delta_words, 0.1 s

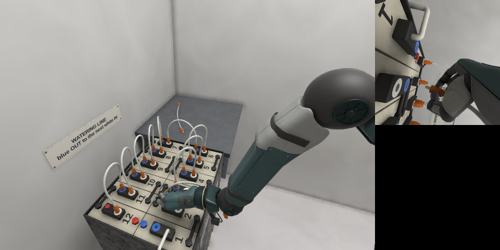R -84 538 396, -52 47 71, -85 -25 -46, 2, tips 19 33 107, 18 55 110, 7 45 63. Base. Camera 1479, 0 54 84, 100 1 0

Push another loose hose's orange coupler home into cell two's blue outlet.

R right 1 down 15 tipaway 1 ccw 1 tipright 8 close 2t501523483i508472472m500500500 B500500500
